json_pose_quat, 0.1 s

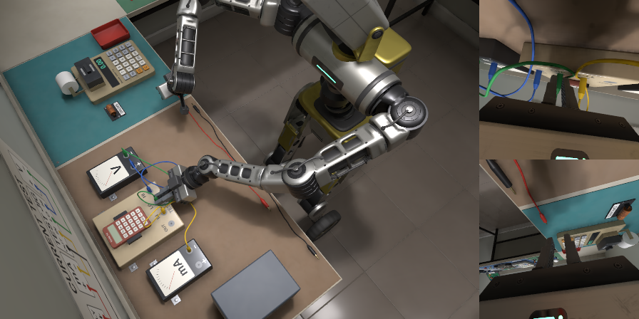R 394 -425 106, 0 -65 -76, 100 0 0, 21. L 633 -100 61, 81 -25 -54, 30 96 0, 11. Base. Camera 703 400 1182, -28 -37 -89, -81 59 1
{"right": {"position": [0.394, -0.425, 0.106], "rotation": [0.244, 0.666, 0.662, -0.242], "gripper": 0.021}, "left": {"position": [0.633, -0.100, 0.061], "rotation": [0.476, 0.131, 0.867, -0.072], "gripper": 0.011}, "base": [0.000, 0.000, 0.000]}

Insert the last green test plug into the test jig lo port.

{"right": {"position": [0.395, -0.426, 0.106], "rotation": [0.243, 0.666, 0.663, -0.243]}, "left": {"position": [0.632, -0.100, 0.051], "rotation": [0.469, 0.131, 0.871, -0.072], "gripper": 0.000}}
